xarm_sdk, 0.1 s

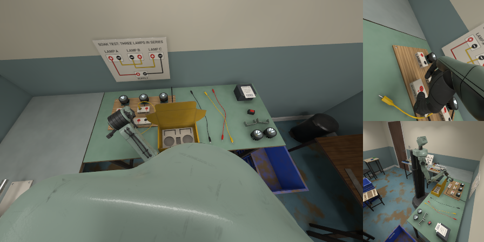R 366 432 86, 20 -14 -97, 57 82 0, 29, tips 22 23 129, 22 90 131, 8 53 89, -13 48 80. Base. Camera 94 21 755, 48 15 -86, 31 -95 0
arm.set_servo_cartesian([365.8, 432.2, 85.8, 179.8, 14.3, 145.0])
arm.set_gripper_position(215)
arm.move_thumb(22.0, 23.0, 128.6)
arm.move_index(21.8, 89.9, 130.8)
arm.move_middle(7.9, 52.6, 89.4)
arm.move_ring(-13.5, 48.1, 79.8)
base.move(0.0, 0.0, 0.0)

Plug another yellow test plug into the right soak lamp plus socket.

arm.set_servo_cartesian([340.4, 419.3, 67.2, 180.2, 4.3, 139.5])
arm.set_gripper_position(217)
arm.move_thumb(22.0, 22.8, 128.6)
arm.move_index(21.8, 90.0, 130.7)
arm.move_middle(7.9, 52.6, 89.5)
arm.move_ring(-13.5, 48.1, 79.9)
